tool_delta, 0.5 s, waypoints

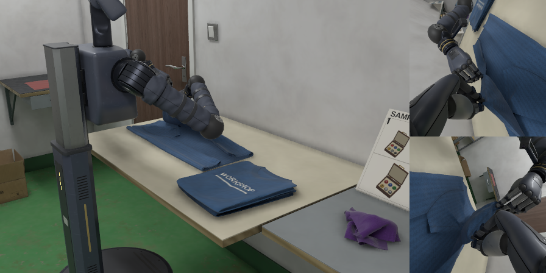R -102 569 2044, 18 86 48, -82 -14 56, 0, tips 14 42 125, 20 52 126, 4 46 125, -13 47 122, -28 49 109. L -200 512 2126, 33 90 28, -65 0 76, 0, tips 14 -42 125, 21 -54 127, 5 -47 124, -12 -47 122, -28 -49 109. Base. Camera 1489, -1 32 95, 100 2 0

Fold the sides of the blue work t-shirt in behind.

R541505514500498500500t503520492i499487495m500495497r500500500l500500500 L568504525500498500500t503479491i499517494m499503498r500500500l500500500 B500500500
